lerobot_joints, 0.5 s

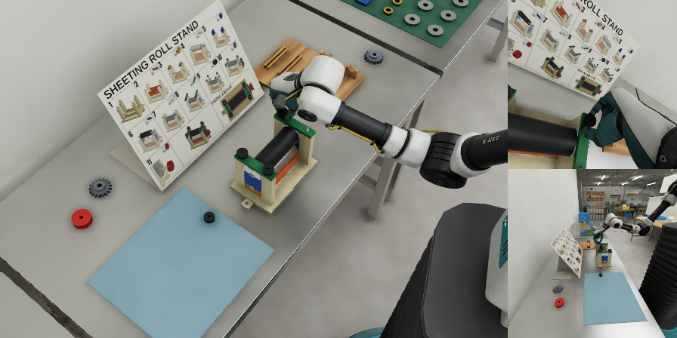R joints 18 19 91 -1 -79 33, 519 -403 148, 0 1 -100, 83 -56 -1, 10, tips 15 29 124, 15 65 125, 7 44 64, -10 41 57, -21 40 52. Torso joints 451. Base. Camera 299 501 1233, 18 -54 -82, -95 -31 0
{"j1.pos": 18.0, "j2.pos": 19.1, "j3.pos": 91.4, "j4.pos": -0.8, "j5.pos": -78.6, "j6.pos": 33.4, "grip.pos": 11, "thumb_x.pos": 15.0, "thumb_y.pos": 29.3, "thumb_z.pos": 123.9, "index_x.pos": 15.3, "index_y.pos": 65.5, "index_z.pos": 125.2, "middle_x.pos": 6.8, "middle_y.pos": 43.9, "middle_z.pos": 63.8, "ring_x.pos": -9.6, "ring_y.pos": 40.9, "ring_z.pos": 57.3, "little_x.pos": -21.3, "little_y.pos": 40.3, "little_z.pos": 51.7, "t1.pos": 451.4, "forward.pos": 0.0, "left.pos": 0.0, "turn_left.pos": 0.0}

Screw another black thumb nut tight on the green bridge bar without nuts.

{"j1.pos": 36.3, "j2.pos": 7.6, "j3.pos": 62.0, "j4.pos": -31.1, "j5.pos": -100.8, "j6.pos": 90.2, "grip.pos": 0, "thumb_x.pos": 16.8, "thumb_y.pos": 40.6, "thumb_z.pos": 120.6, "index_x.pos": 16.5, "index_y.pos": 53.8, "index_z.pos": 121.9, "middle_x.pos": 6.8, "middle_y.pos": 44.3, "middle_z.pos": 63.3, "ring_x.pos": -9.9, "ring_y.pos": 42.3, "ring_z.pos": 56.0, "little_x.pos": -21.5, "little_y.pos": 41.6, "little_z.pos": 51.0, "t1.pos": 451.4, "forward.pos": 0.2, "left.pos": 0.2, "turn_left.pos": 0.0}
